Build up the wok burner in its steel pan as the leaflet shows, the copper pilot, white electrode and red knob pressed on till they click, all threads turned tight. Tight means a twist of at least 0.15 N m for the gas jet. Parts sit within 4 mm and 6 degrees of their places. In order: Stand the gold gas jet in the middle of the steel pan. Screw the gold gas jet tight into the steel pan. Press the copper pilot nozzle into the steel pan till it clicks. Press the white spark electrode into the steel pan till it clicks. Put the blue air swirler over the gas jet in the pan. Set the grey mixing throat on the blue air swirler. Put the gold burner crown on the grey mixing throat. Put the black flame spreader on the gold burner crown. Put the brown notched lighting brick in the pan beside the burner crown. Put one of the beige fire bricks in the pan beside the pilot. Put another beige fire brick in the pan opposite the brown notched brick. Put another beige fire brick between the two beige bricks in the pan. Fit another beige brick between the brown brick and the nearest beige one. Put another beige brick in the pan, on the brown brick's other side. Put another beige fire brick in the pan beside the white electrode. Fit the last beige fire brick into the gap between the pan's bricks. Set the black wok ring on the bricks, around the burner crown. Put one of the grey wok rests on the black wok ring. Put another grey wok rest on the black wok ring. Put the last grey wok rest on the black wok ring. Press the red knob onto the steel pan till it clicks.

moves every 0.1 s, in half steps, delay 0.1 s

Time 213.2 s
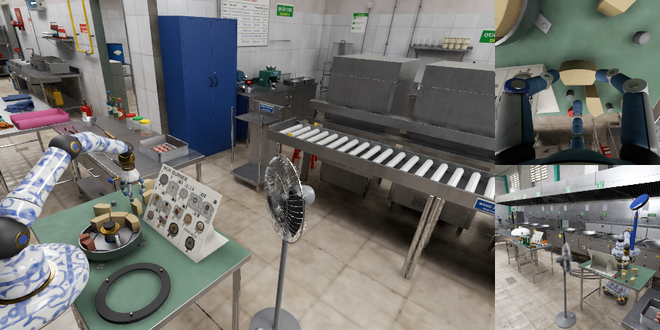C525 R359688553499600500477500597064t500460647i534520647m465520646e341594480

hold
R500512498
R498526498
R498542500
R498550502
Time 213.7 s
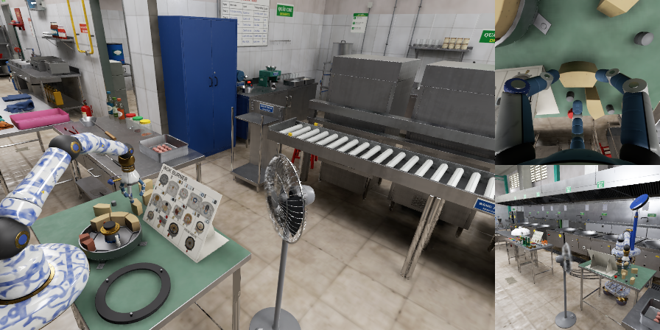C525 R358691553499600500477500597064t500460647i534520647m465520646e341595480

R498542500
R498528500t500503500i497499500m502499500
R500514500t500505500i495497500m504498500
R500508500t500505500
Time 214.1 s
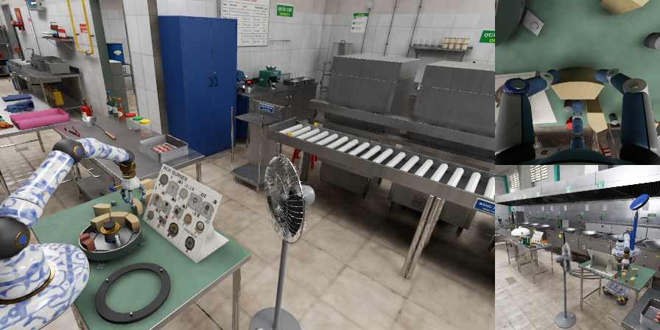C525 R358699553499600500477500597063t500461647i534520647m466520647e341599482

Rt500505500i495497500m504497500
Rt500505500i495497500m504497500
Rt500505500i495497500m504498500
Rt500505500i495497500m504498500
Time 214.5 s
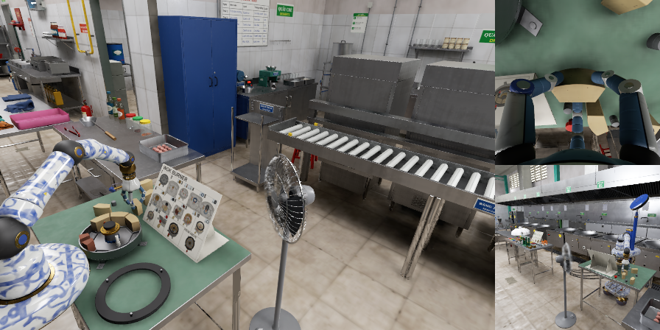C525 R358700553499600500477500597050t500468647i528516647m470517647e341600482

Rt500501499i498499499m502499499
Rt500504498i494497497m506496498
Rt500508497i490495496m511494496
Rt500509497i489495496m512493496
Ri490497497m512493496
